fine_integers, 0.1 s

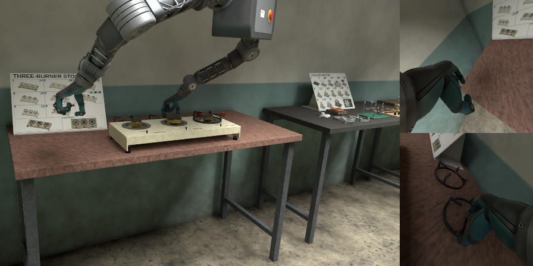R 479 -326 45, 0 0 -100, 99 17 0, 37, tips 15 11 124, 15 82 125, 6 43 74, -10 40 65. L 487 399 177, 0 -1 -100, -92 -39 0, 18, tips 17 -24 106, 17 -71 107, 6 -43 74, -10 -40 66. Base. Camera -439 1311 490, 39 -88 -27, -90 -42 6
47905,-32624,4512,-20218,-24021,51,3712,1497,1078,12413,1471,8241,12549,621,4337,7376,-1016,3982,6548,48661,39948,17669,26119,-17385,135,1841,1668,-2361,10632,1719,-7070,10714,603,-4335,7423,-983,-4024,6582,0,0,0

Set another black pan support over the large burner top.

47946,-32573,4130,-20228,-24029,41,3749,1510,1053,12412,1475,8338,12549,622,4342,7350,-1015,3981,6557,48684,39907,17663,26114,-17385,137,1857,1671,-2354,10634,1716,-7082,10720,616,-4320,7353,-981,-4024,6592,-9,1,-1
